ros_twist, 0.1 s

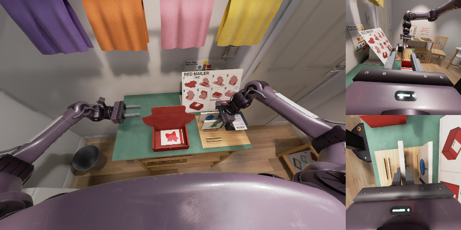R 467 -300 971, 2 31 -95, 100 -1 2, 10. L 492 144 1100, 0 -100 0, -100 0 0, 40. Base. Head -5 56. Camera 128 -7 1586, 55 -5 -83, -9 -100 0

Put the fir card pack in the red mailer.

right_twist: {linear: {x: -0.063, y: 0.062, z: 0.119}, angular: {x: 0.02, y: -0.67, z: 0.04}}
right_gripper: {position: 0.000}
left_twist: {linear: {x: 0.000, y: 0.000, z: 0.000}, angular: {x: 0.00, y: 0.00, z: 0.00}}
left_gripper: {position: 0.040}
cmd_vel: {linear: {x: 0.000, y: 0.000}, angular: {z: 0.00}}
head: {pan: 0.00, tilt: 0.00}
